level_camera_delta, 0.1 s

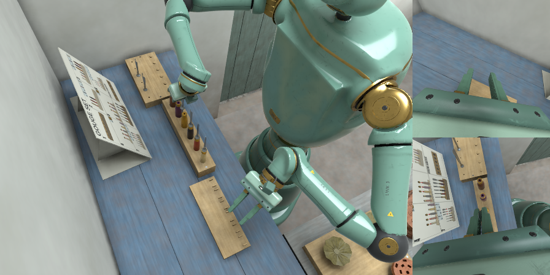R -30 822 669, -18 90 39, 90 -2 44, 5. L 142 849 272, -61 60 -52, -65 -1 76, 36. Base. Camera 1814, 5 85 52, 100 -6 0

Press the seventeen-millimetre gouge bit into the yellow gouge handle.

R506502503500500499496 L500500500 B500500500
